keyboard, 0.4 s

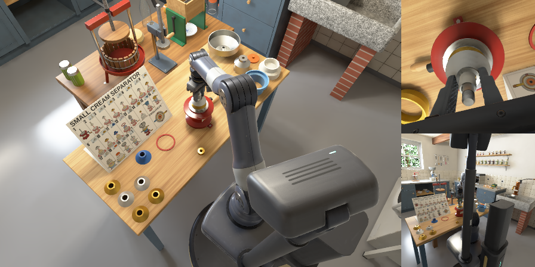R 0 978 783, -1 100 0, -66 -1 -75, 33. Base. Camera 1155, 1 86 51, 100 -1 0

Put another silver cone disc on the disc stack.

> d1 f17 x12
